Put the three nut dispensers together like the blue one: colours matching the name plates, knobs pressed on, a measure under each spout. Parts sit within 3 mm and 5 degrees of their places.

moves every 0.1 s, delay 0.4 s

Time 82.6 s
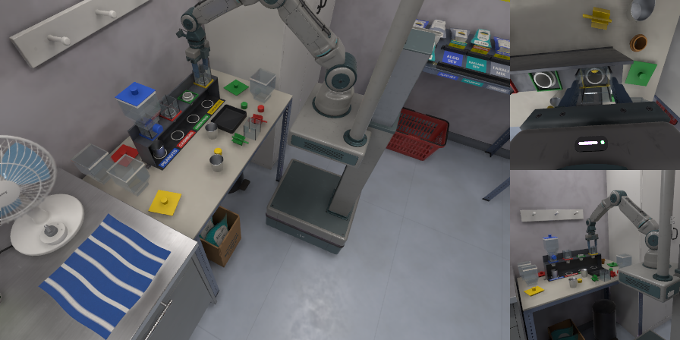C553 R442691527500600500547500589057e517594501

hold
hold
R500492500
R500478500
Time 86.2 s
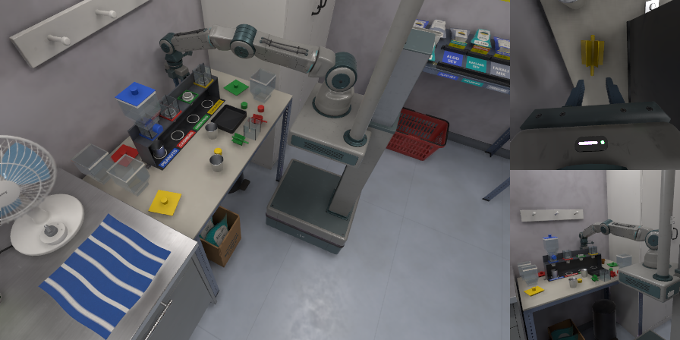C553 R412720537500600500582500443040e492642506

R499517502500504500500
R499515500
R500510500
R500504500
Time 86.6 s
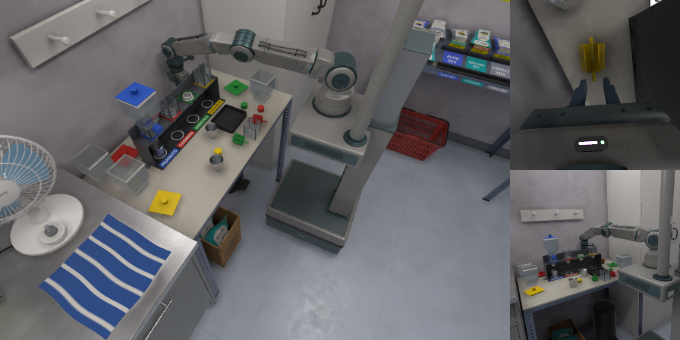C553 R412727538500600500576500435030e492647507

hold
hold
R500500500500500500470
hold
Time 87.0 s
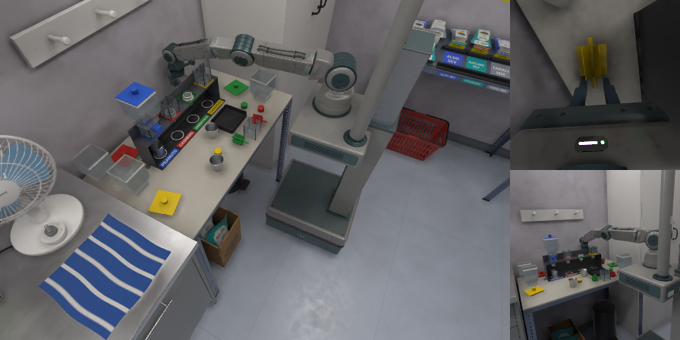C553 R411733538500600500575500433030e491652508

hold
hold
hold
hold
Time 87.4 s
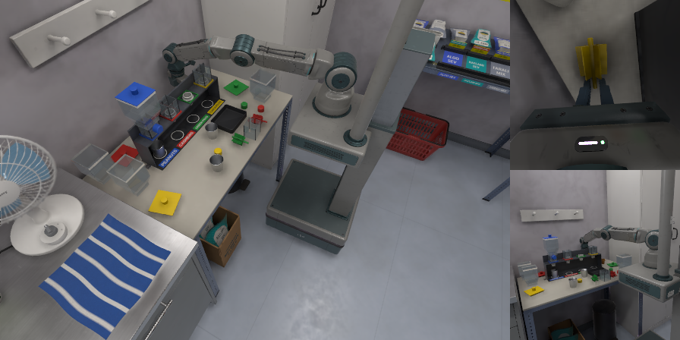C553 R411733538500600500575500433007e491653509

R500484500500499500500
R501467500500496500500
R502449499500488500500
R507441499500480500500
R516437500500472500500
R527438501500465499500
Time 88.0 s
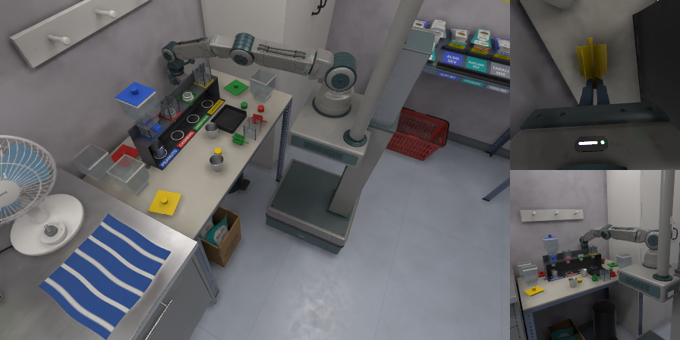C553 R411729538500600500575500434007e492651508

R534441502500462499500
R538444503500461499500e531439494
R540446503500460499500e534444495
R540446503500459499500
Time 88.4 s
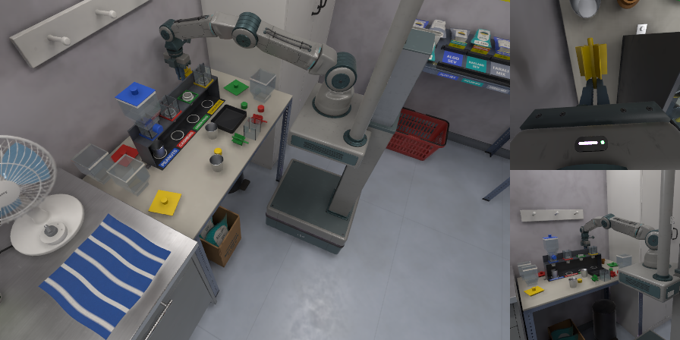C553 R416704538499600500593501463007e495631506

R541447503499459499500
R541448502499459499500
R541453497500458499500
R537465490500459500500
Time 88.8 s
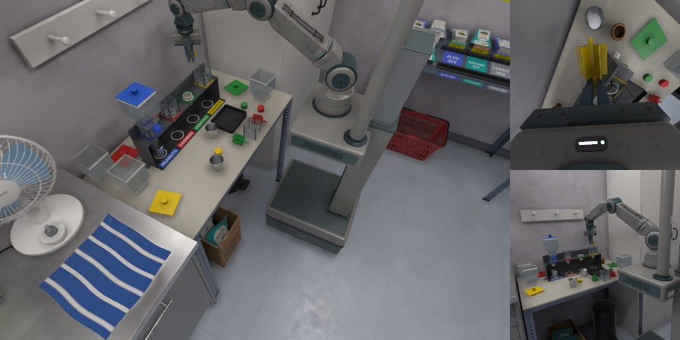C553 R432680539499600501598500520007e508605503

R525496477500468500500
R511526468500479499500
R499541466500490499500
R494541472
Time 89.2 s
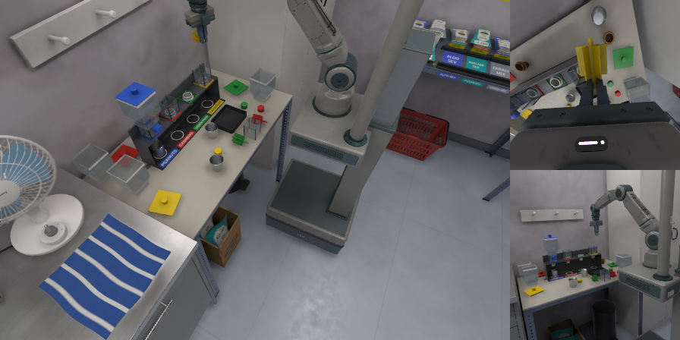C553 R449659539499600500568500573007e526586503

R495531482500500500500
R496521489
R498514495
R500509498
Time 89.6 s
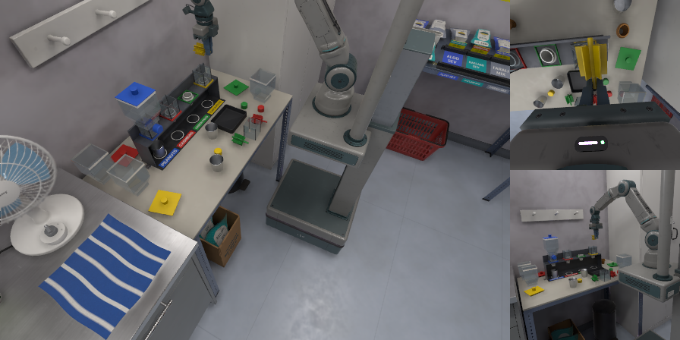C553 R453670526500600500546500589007e532581499

R500504500
R500501500
hold
hold
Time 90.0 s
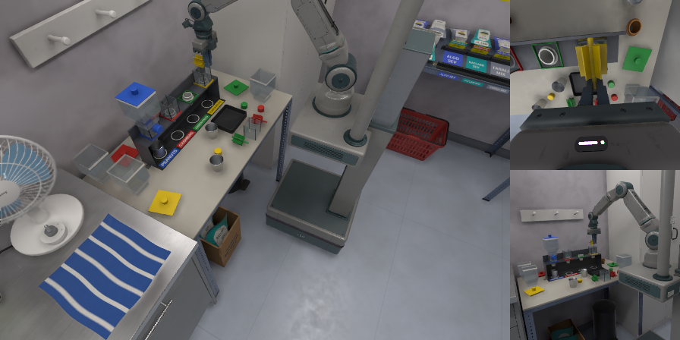C553 R451678522500600500547500588007e529583498

R501507500
R501514499
R501518499
R500516500500500501500
R500514500
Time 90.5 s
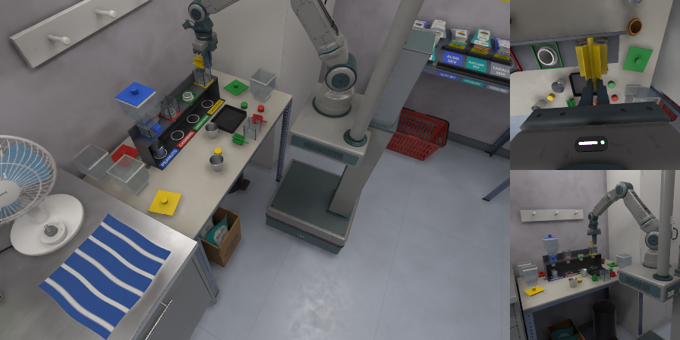C553 R451679522500600500547500588007e528584498

R500512500
R500513500
R500513500
R500512501
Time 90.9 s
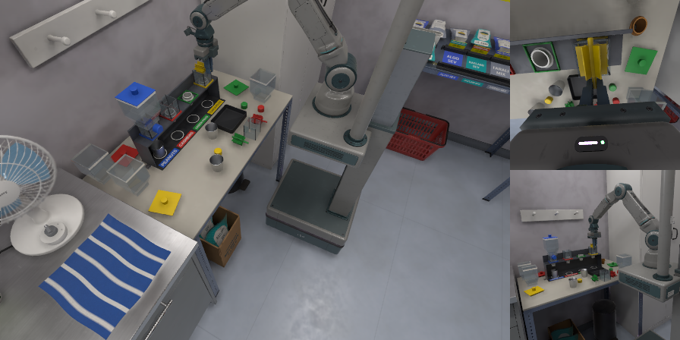C553 R451686521499600500547500588007e526585499

R500509501
R501506500
R500504500
R500502500
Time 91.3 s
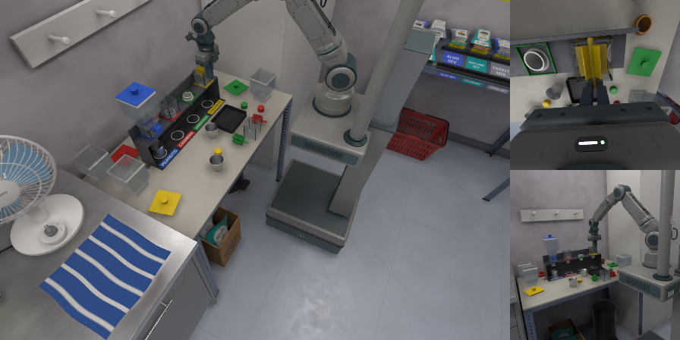C553 R451692521499600500547500588007e524587499

hold
hold
R500500500500500500500
hold
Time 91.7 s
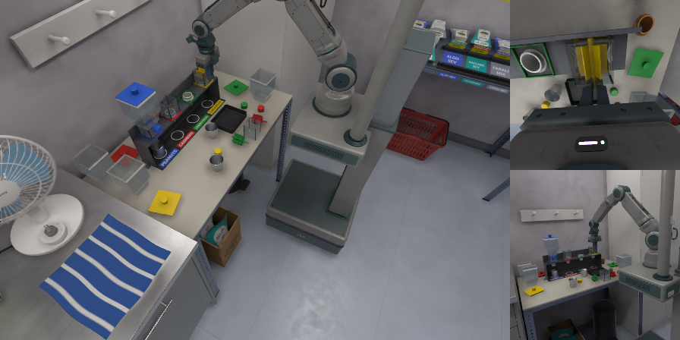C553 R451694521499600500547500588007e523588499

hold
hold
R500500500500500500515
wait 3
R500495500
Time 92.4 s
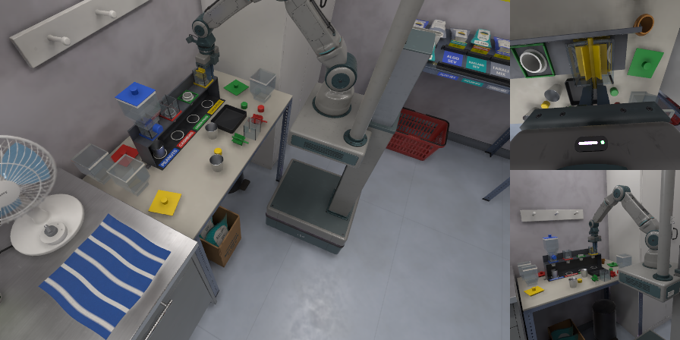C553 R451694521499600500547500588007e523588499

R501482499
R507477494500499499500
R521487481
R532505468500498500540
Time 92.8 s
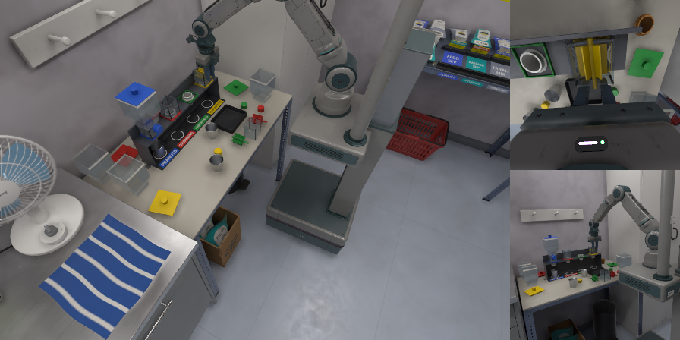C553 R451694521499600500547500588022e523588499

R540518460500498500540
R543525458500498500540
R543528457500497500520
R544528457
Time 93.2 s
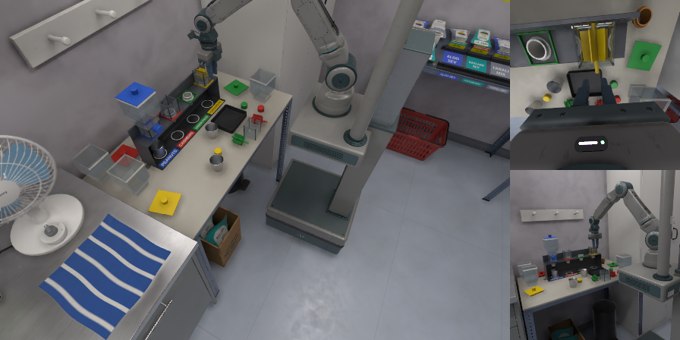C553 R457688516500600500546500589024e528583497

R544528457500498499500
R541527459500498499500
R537524464500498499500
R531519471499498500500
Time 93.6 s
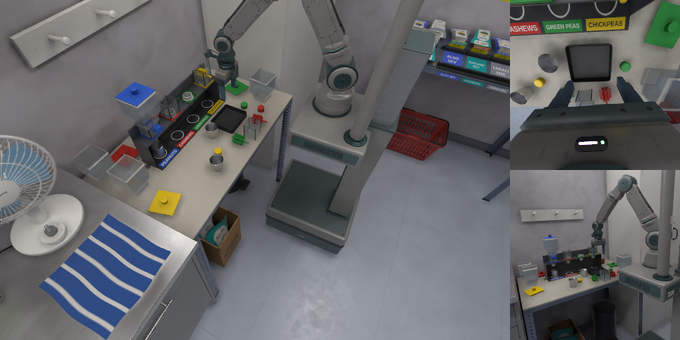C553 R475699498499600500542500591082e537577490

R522514479
R514509486500499500500
R508505492
R505503495
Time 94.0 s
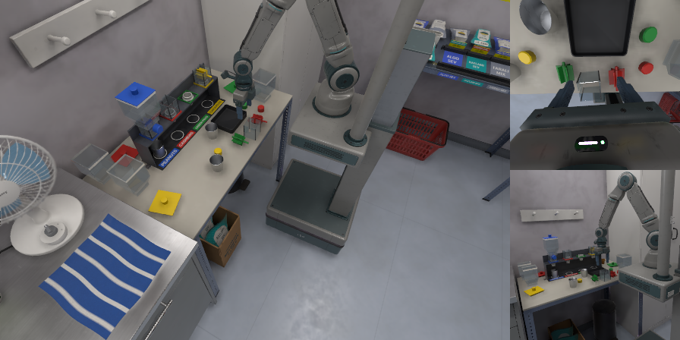C553 R492710481500600501540499592082e539576483

hold
R501501499
hold
hold
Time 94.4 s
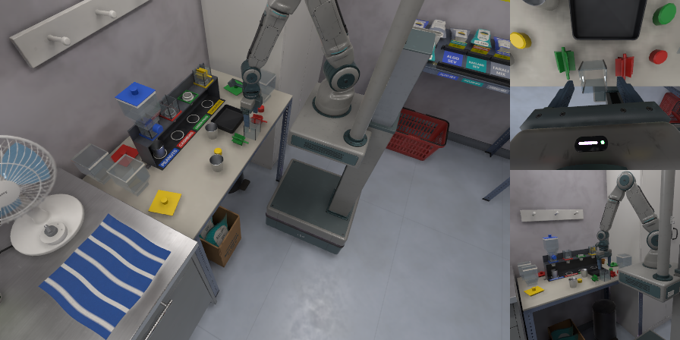C553 R497713476499600501539500592082e539576480

hold
R500508499
R500517498
R500520498
R500517499
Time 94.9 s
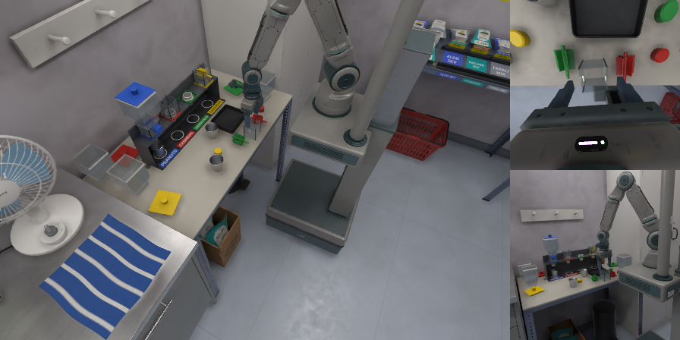C553 R498714475500600500539500592082e539576480

R501510500
R500505500
hold
hold
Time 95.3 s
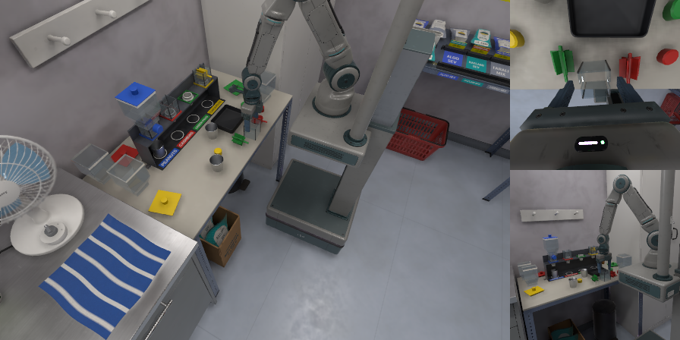C553 R498720475500600500539500592082e533579479

R500499500500500500471
hold
R500500500
hold
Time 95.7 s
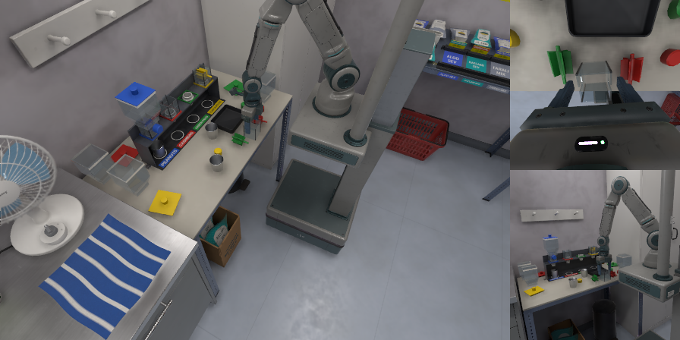C553 R498722475500600500539500592082e531581478

hold
R500500500500500500494
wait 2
R497487501500499500500
R492473503500495500500
R478464508500486500500
R462463514500477499500
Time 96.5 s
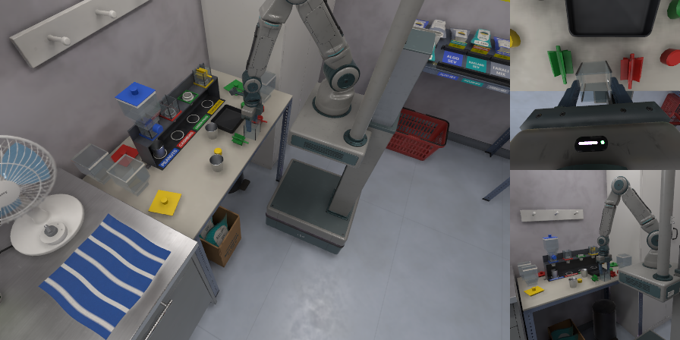C553 R498722475500600500539500592058e531581478

R452464517500472499500
R449466518500470500500
R449467518500469500500
R449467519500469500500
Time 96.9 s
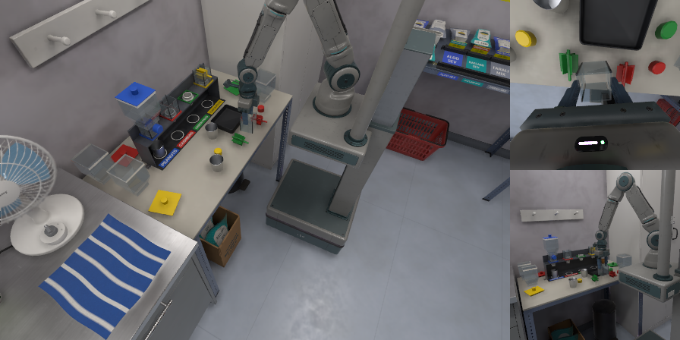C553 R492711477500600500525500597058e537577481

R448469519500468500500
R447471518499467501500
R445475519500467500500
R445479519500467500500
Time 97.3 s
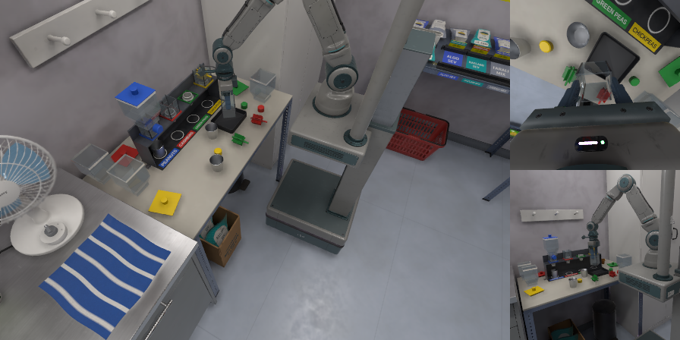C553 R470696485501600500481500598058e536578489

R448488518500469501500
R455496516500472501500
R466501512500479501500
R477504507500486501500
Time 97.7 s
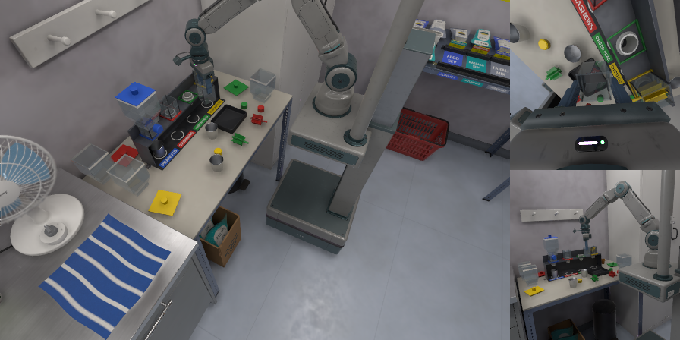C553 R447684493501600500437500578058e527584496

R488505504500493501500
R495505502500497500500
R498503500500499500500
R500502499
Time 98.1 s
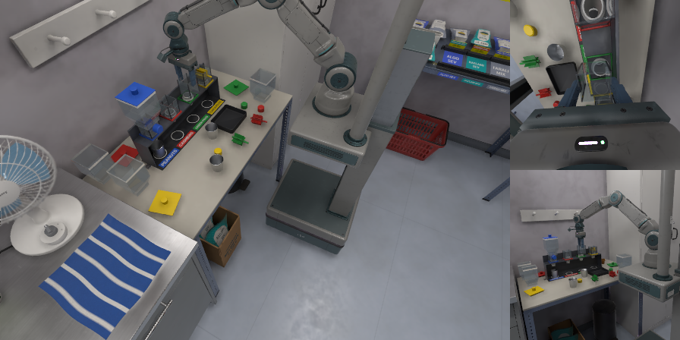C553 R430683499500600500414500551058e515596502

hold
hold
hold
R500501500
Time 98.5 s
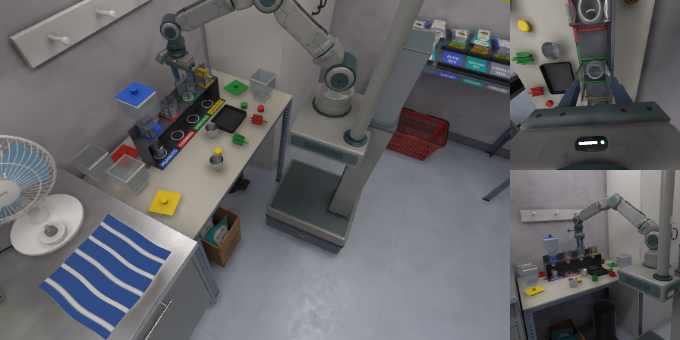C553 R428684500500600500411500546058e512599503

R500503500500500501500
R499505499
R500505499500500501500
R500506500
R500505500
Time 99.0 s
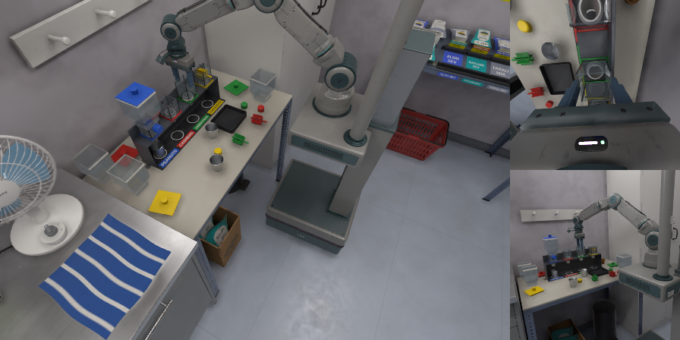C553 R428685499500600500411500546058e512599502

R500505500
R500506500
R500505500
R500502500
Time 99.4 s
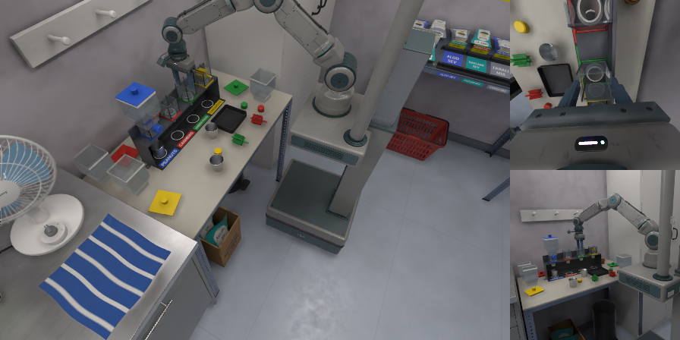C553 R428687499499600500411499546058e512600503

hold
hold
R500500500500500500515
hold
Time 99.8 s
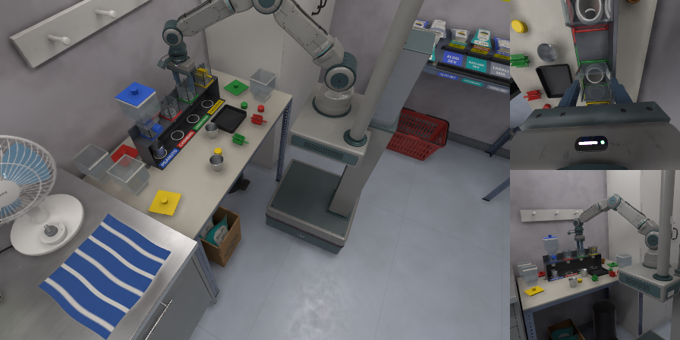C553 R428689499499600500411499546058e511600503

hold
hold
R500493500
R500479500
R506469497500504500500
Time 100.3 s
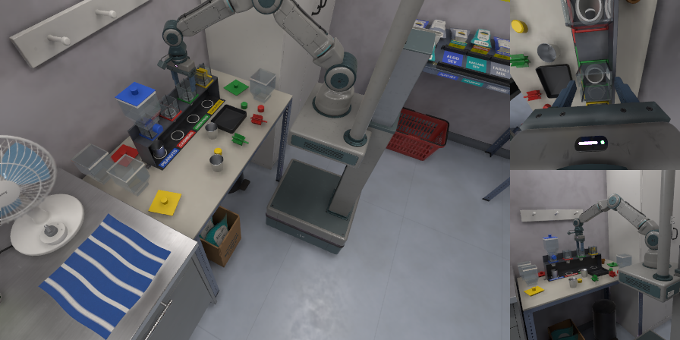C553 R428689499499600500411499546073e511600503

R516467490499511500500
R529481482499519500500
R541504475500527500500
R547523471500531499468
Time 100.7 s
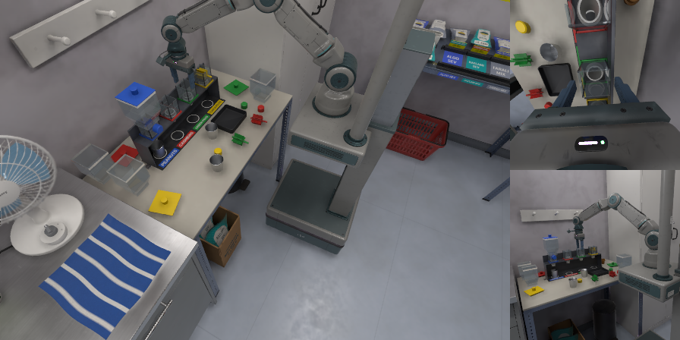C553 R428684499499600500412499547073e512599502

R547531471500532499500
R545534472500532499500
R545535472500532500500
R545535472500531500500
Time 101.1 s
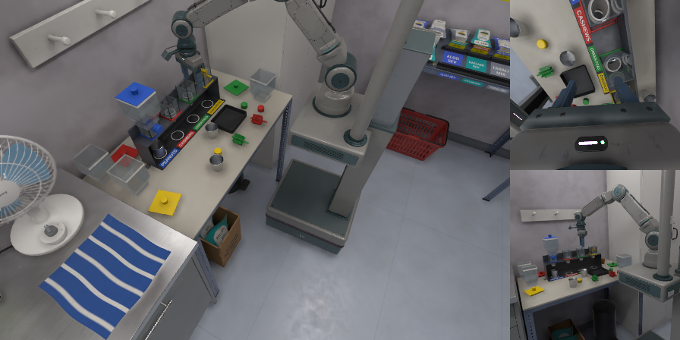C553 R441680491498600500431499572073e522588498

R545535472499531500500
R544535472499531499500
R544535473500530499500
R541533474500528500500
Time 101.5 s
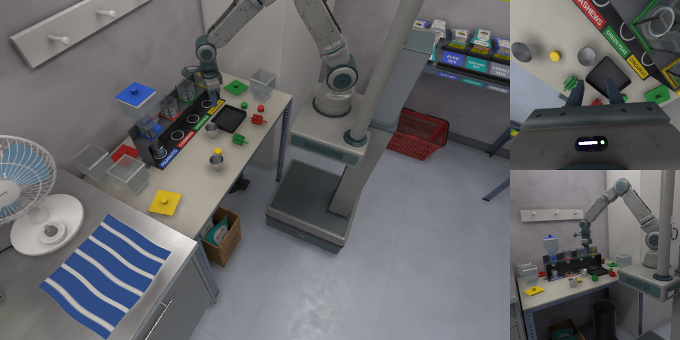C553 R461695478499600500471499596041e530582489

R537530477500526500500
R529524482500521499500
R521516487500515499500
R513510492500509500500
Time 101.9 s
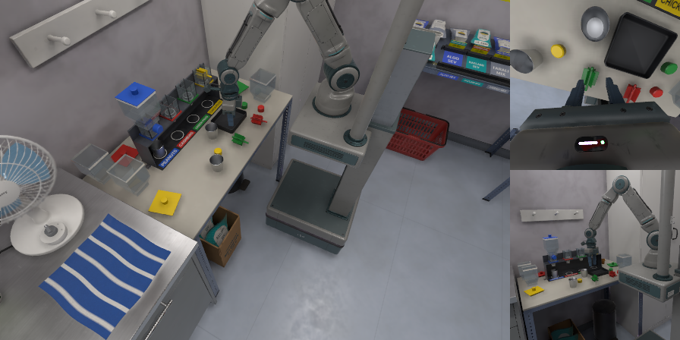C553 R479710466500600500515500599041e532580480

R509506495500505500500
R504504497500503500500
R502502498
hold
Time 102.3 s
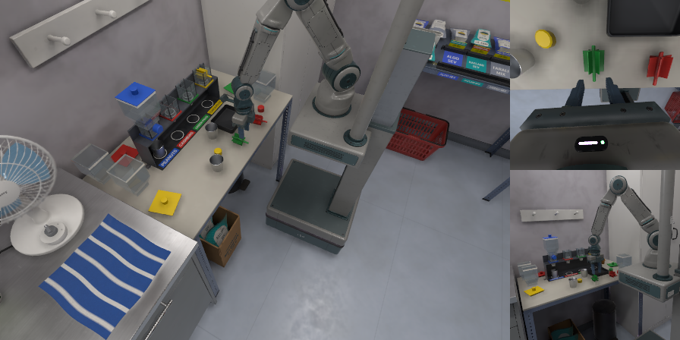C553 R491719459500600500542500591041e531582471

hold
hold
R501509500500501500490
R501518499
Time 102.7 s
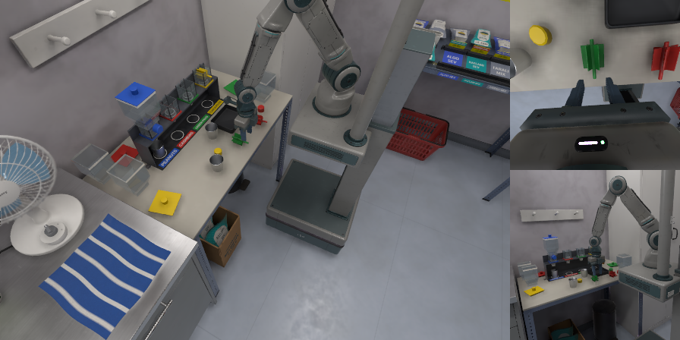C553 R493721458500600500545500589041e531583468

R501521498500501500500
R500519498500501500500
R501517499
R500515500
R500509500
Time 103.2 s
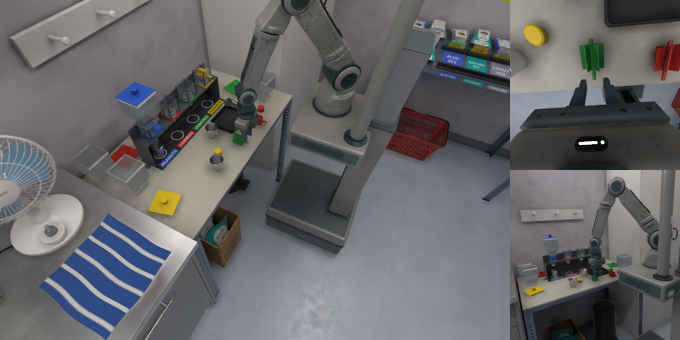C553 R493724458500600500546500589031e528585467

R500504500
R500501500
hold
R500500500499501500469
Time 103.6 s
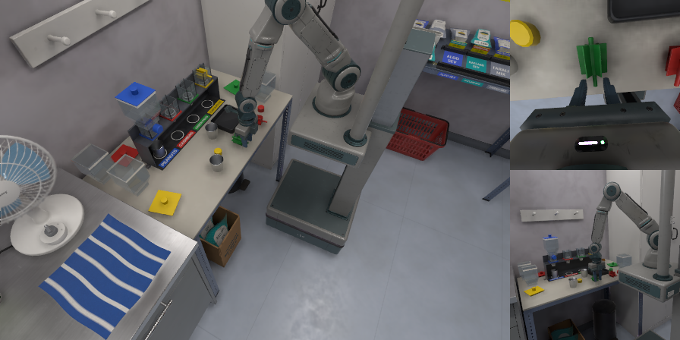C553 R493732457500600501547499588031e522590465

hold
R500500501500500500500
hold
hold
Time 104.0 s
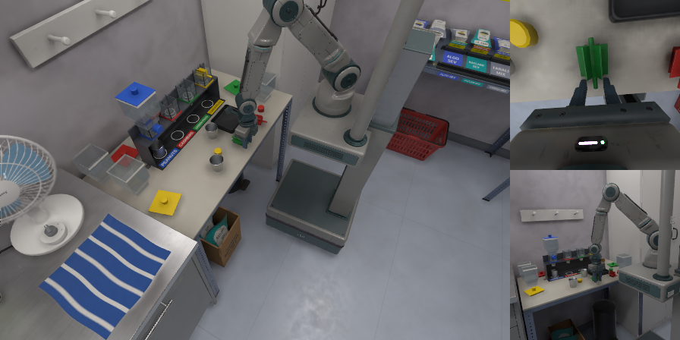C553 R493733457500600500547499588031e521591465

hold
R498484501
R493468503
R481457508
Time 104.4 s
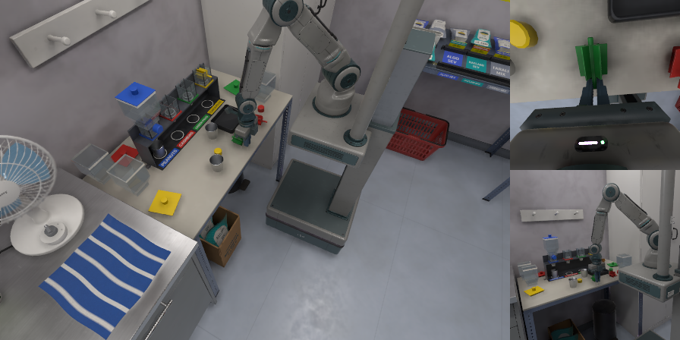C553 R493733457500600500547500588007e521591466

R467453513
R459451516
R457451518
R457451518
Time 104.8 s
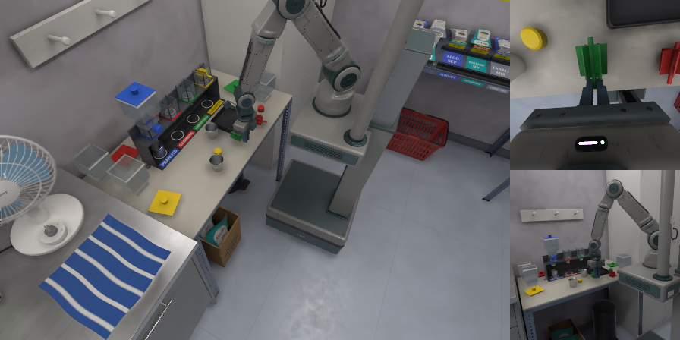C553 R491724458500600500547500588007e526587467

R457452518
R456453520
R456455524
R455461529
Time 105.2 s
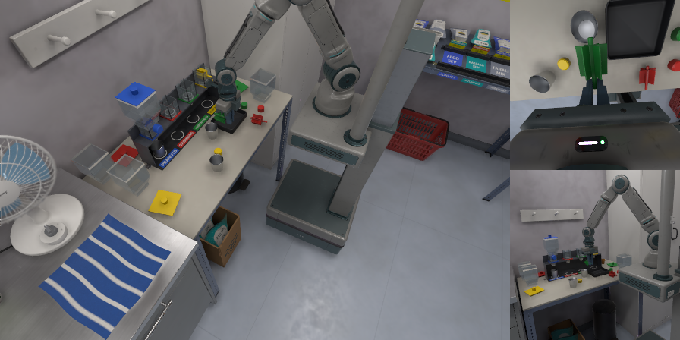C553 R473703465500600500547500588007e533580475

R456468534
R462481538
R469493539500499501500
R478501530
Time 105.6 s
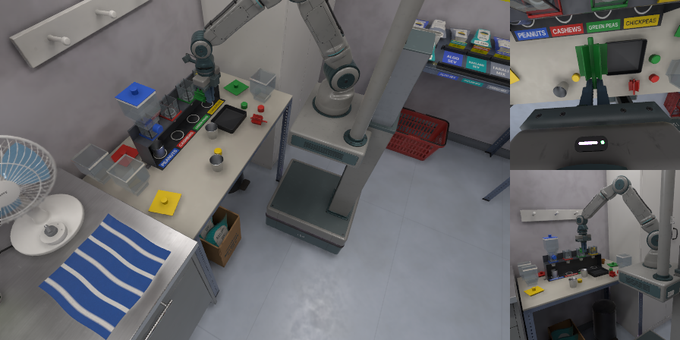C553 R455683474500600500547500588007e532580479

R486504520
R493505510
R497506505500500500500
R499504502
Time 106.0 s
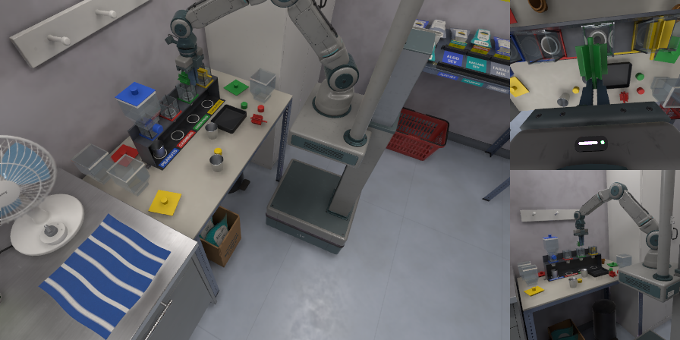C553 R440677490500600500547500589007e523586485

R500502500
hold
hold
hold
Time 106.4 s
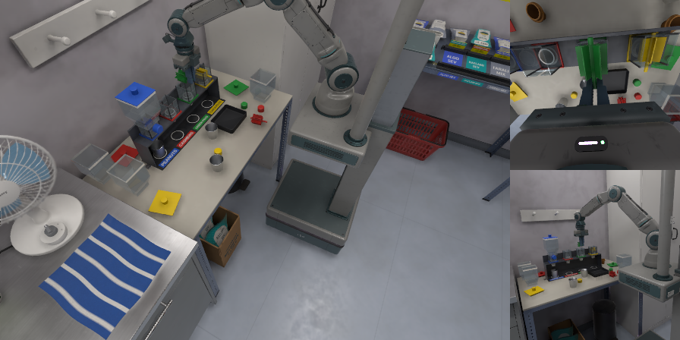C553 R437679495500600500546500589007e520589488

R502507500
R504514499
R503517499
R501516500
R500514500
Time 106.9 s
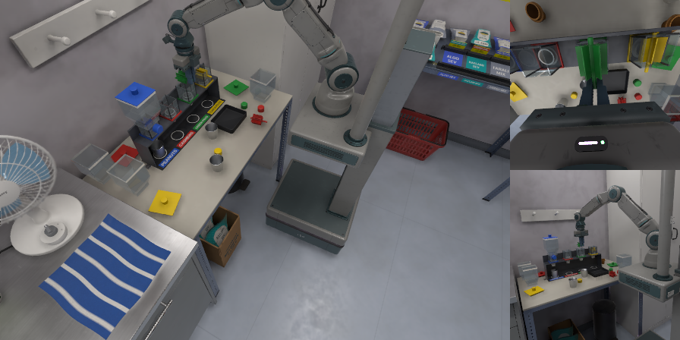C553 R437679494500600500546500589007e520590488

R500513500
R500513500
R500513500
R500512500
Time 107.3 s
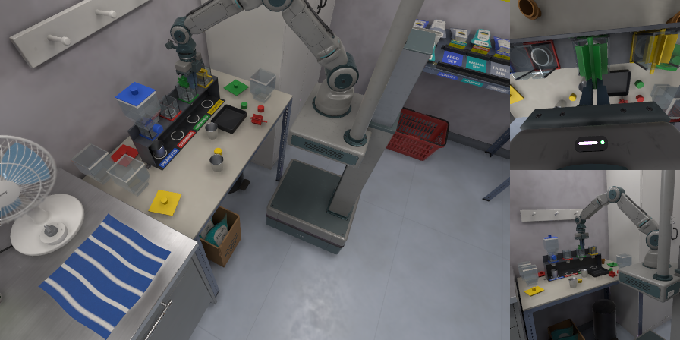C553 R438686494500600500546500589007e518591488

R500509500
R500506500
R500503500
hold
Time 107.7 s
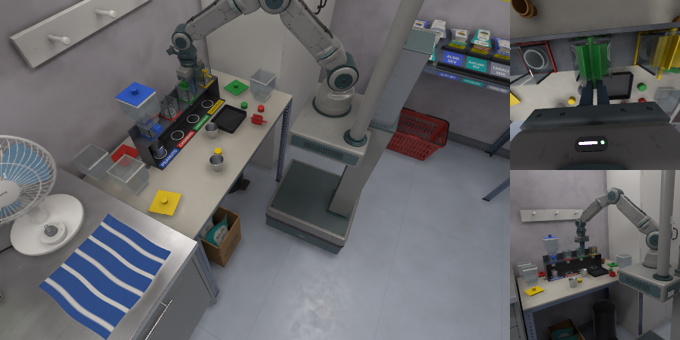C553 R438691494500600500546500589007e516593488

hold
R500500501500500500515
hold
hold
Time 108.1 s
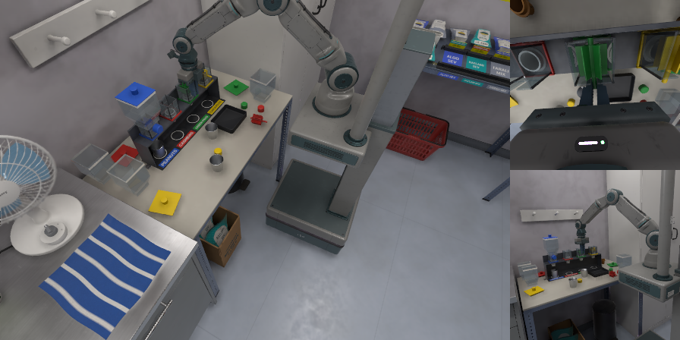C553 R438694494500600500546500589007e515594488

hold
R500498500
R501486500
R504475502
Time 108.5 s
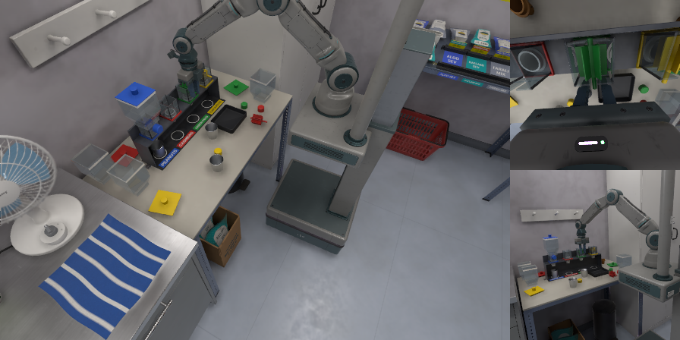C553 R438694494500600500546500589022e515594488

R518484510499500498500e513487501
R533504519498499495534
R542521526497499494500
R547530528497499493500
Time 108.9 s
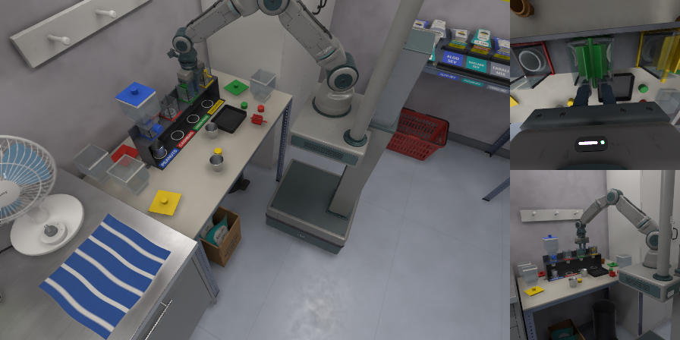C553 R438692494500600500546500589022e516593488

R549535528497499493500
R548536528496499493500
R546537528496499493500
R544538527497499493500
